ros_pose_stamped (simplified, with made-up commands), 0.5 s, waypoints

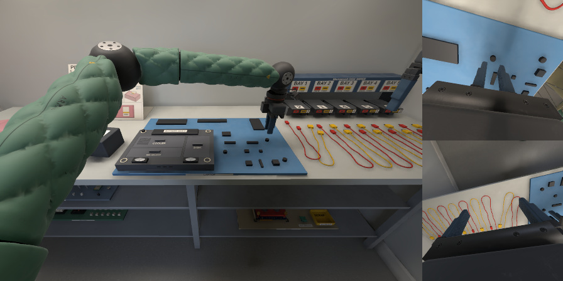R 524 -512 1103, 0 0 -100, 0 100 0, 110. L 729 -244 922, 0 0 -100, -100 0 0, 25. Head 0 33. Camera 149 -8 1256, 83 0 -56, 0 -100 -1
right_pose: {position: {x: 0.5242, y: -0.5123, z: 1.1032}, orientation: {x: 0.001, y: -1.000, z: -0.001, w: 0.001}}
right_gripper: {position: 0.1100}
left_pose: {position: {x: 0.7294, y: -0.2435, z: 0.9218}, orientation: {x: 0.708, y: -0.706, z: -0.001, w: 0.002}}
left_gripper: {position: 0.0250}
head: {pan: 0.001, tilt: 0.584}

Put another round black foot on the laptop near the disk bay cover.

right_pose: {position: {x: 0.5242, y: -0.5114, z: 1.1036}, orientation: {x: 0.001, y: -1.000, z: -0.001, w: 0.001}}
left_pose: {position: {x: 0.7288, y: -0.2461, z: 0.8774}, orientation: {x: 0.708, y: -0.706, z: 0.001, w: 0.003}}
